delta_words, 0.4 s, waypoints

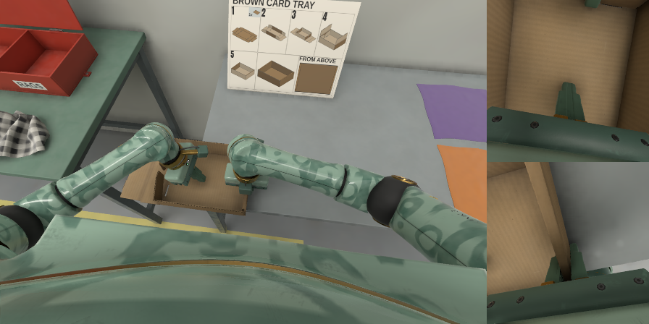R 12 603 216, 2 100 -1, 99 -2 -13, 10. L -132 603 253, 36 93 -4, -21 3 -98, 0. Base. Head 7 63. Camera 1400, 0 89 46, 100 0 0

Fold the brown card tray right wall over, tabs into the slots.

R right 3 down 12 tipnear 1 tipright 2 close 3 L left 3 down 8 tipleft 1 open 1 B500500500
